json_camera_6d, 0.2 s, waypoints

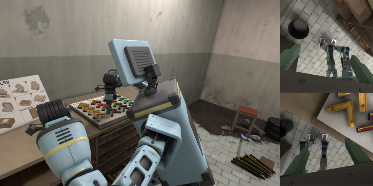R -204 108 1085, -11 93 35, -6 -35 93, 80. L -267 228 597, -6 82 57, 21 -54 81, 110. Base. Camera 1486, 11 -94 -34
{"right": {"position": [-0.204, 0.108, 1.085], "rotation": [-0.992, -0.077, -0.096, -0.063, -0.354, 0.933], "gripper": 0.080}, "left": {"position": [-0.267, 0.228, 0.597], "rotation": [-0.976, -0.169, 0.137, 0.208, -0.545, 0.813], "gripper": 0.110}, "base": [0.000, 0.000, 0.000]}

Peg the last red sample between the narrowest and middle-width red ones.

{"right": {"position": [-0.202, 0.114, 1.074], "rotation": [-0.992, -0.078, -0.097, -0.064, -0.349, 0.935], "gripper": 0.080}, "left": {"position": [-0.267, 0.228, 0.597], "rotation": [-0.976, -0.169, 0.137, 0.208, -0.545, 0.812], "gripper": 0.110}, "base": [0.000, 0.000, 0.000]}
